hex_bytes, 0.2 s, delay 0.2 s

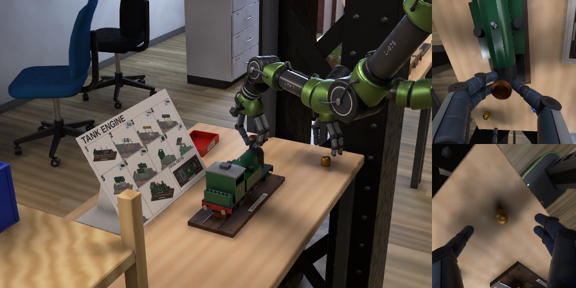R 343 837 1769, 6 99 -12, 39 -13 -91, 104, tips 0 -61 145, 12 59 147, -12 59 147. L 97 750 1624, 10 99 -9, -72 14 68, 22, tips 0 20 145, 12 -19 147, -12 -19 146. Base. Camera 1756, -1 42 91, 100 2 0

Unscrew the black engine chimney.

8008008008008008002D68008008008008008008008008008137F68027F474C2DCF7F8007747CD8008337DF80082D7E0800800800
